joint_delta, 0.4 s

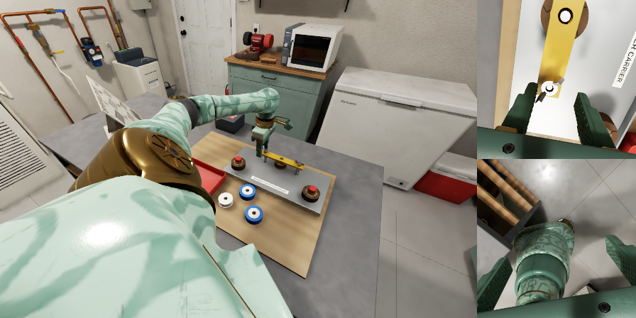R joints 79 46 -80 124 -139 117 -142, 374 -171 163, 0 0 -100, 0 -100 0, 110. L joints 44 71 -43 75 108 -101 -27, 429 561 83, 0 -1 -100, -84 -54 0, 44. Torso joints 391. Base. Head 64 42. Camera 85 75 574, 32 66 -68, 90 -44 0

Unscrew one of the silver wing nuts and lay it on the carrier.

R500500500502499501502500 L529470500472493471507496
